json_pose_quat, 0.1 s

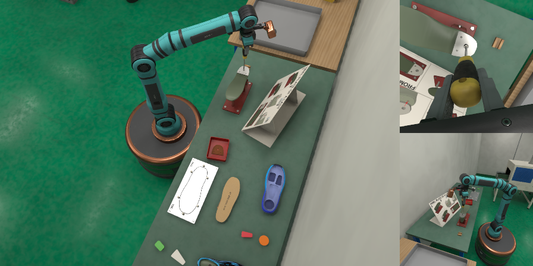R 538 255 328, 1 1 -100, -45 89 0, 31. Base. Camera 750 -811 1588, -21 38 -90, 95 31 -9
{"arm": {"position": [0.538, 0.255, 0.328], "rotation": [0.005, -0.229, 0.973, 0.002], "gripper": 0.031}, "base": [0.000, 0.000, 0.000]}

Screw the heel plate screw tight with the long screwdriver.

{"arm": {"position": [0.539, 0.256, 0.329], "rotation": [0.004, -0.489, 0.872, 0.003], "gripper": 0.022}}
